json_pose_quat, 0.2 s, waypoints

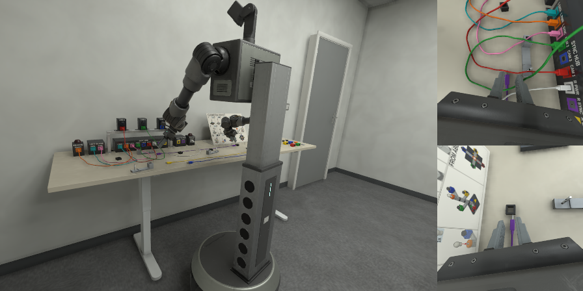R 476 -467 55, 2 -63 -78, -100 -3 0, 24. L 597 188 66, 23 59 -77, 93 -36 0, 24. Base. Camera -658 915 429, 67 -70 -23, -71 -70 6
{"right": {"position": [0.476, -0.467, 0.055], "rotation": [0.233, 0.678, -0.655, 0.239], "gripper": 0.024}, "left": {"position": [0.597, 0.188, 0.066], "rotation": [0.189, -0.777, -0.532, -0.278], "gripper": 0.024}, "base": [0.000, 0.000, 0.000]}

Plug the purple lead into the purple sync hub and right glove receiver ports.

{"right": {"position": [0.476, -0.467, 0.039], "rotation": [0.234, 0.675, -0.658, 0.238]}, "left": {"position": [0.597, 0.187, 0.045], "rotation": [0.188, -0.781, -0.529, -0.275]}}
